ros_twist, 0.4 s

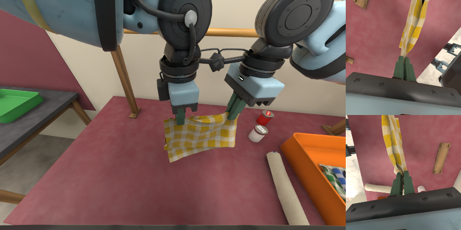R 426 -162 1092, -1 6 -100, 99 15 0, 6. L 404 -19 1093, -1 -5 -100, -99 -14 1, 3. Base. Head 0 45. Camera 194 0 1317, 71 0 -70, 0 -100 0

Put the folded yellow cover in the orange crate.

right_twist: {linear: {x: 0.000, y: 0.000, z: 0.000}, angular: {x: 0.00, y: 0.00, z: 0.00}}
right_gripper: {position: 0.004}
left_twist: {linear: {x: -0.001, y: 0.000, z: -0.001}, angular: {x: 0.00, y: 0.00, z: 0.00}}
left_gripper: {position: 0.000}
cmd_vel: {linear: {x: -0.032, y: -0.162}, angular: {z: -0.078}}
head: {pan: 0.00, tilt: 0.00}
